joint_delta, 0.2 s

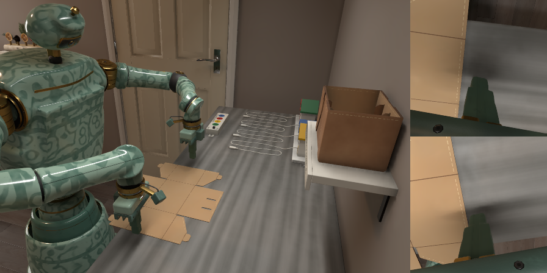R joints 96 48 -93 110 -129 101 27, 492 -217 39, 1 0 -100, 8 -100 0, 0. L joints 88 45 -82 109 113 -110 93, 496 199 42, 1 0 -100, 10 100 0, 0. Torso joints 218. Base. Camera 850 -725 606, -28 85 -44, 95 32 1

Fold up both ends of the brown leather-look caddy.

R494498499497497495502500 L490489497494485508501500 B500500500
